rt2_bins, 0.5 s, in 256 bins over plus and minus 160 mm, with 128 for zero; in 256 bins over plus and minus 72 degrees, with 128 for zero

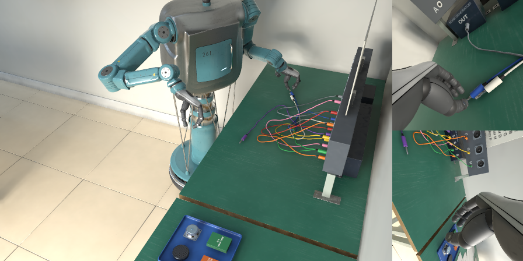R 485 -316 226, 38 -37 -85, 69 72 -1, 24, tips 15 27 124, 21 67 125, 4 66 125. L 247 418 35, -4 7 -100, -35 -94 -5, 14, tips 16 -34 123, 21 -61 125, 4 -64 125. Base. Camera 1545 -815 1114, -70 35 -62, 47 88 -4

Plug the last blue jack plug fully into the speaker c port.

0 128 128 128 128 128 128 191 128 128 128 128 128 128 128 128 128 127 129 113 128 128 127 236 128 127 128 128 129 127 128 129 128 128 128 128
